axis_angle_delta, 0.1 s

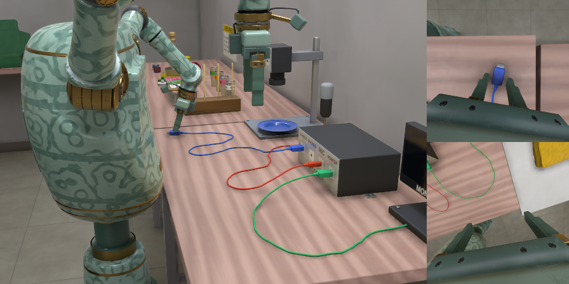R 350 -322 370, 0 0 -100, 0 -100 0, 110. L 185 584 33, -31 3 -95, 13 99 -1, 38. Base. Camera 213 -1271 591, 6 95 -32, 100 -7 -2

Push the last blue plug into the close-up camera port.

right position: 0.0 0.0 0.0
left position: -0.2 0.0 -1.2; rotation: 0.92 -0.40 -0.07 0.7
base: 0.0 0.0 0.0
